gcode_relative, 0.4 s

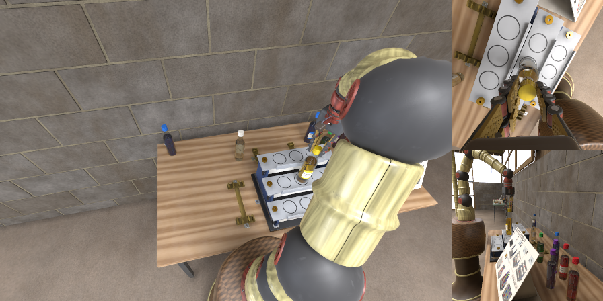R 303 -409 1109, 1 0 -100, -99 -15 -1, 27. Base. Camera 41 148 1714, 55 -31 -77, -50 -87 0

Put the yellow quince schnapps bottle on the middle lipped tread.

G91 G1 X-0.8 Y0.2 Z-4.3 A0.1 B0.2 C0.0 S15.9
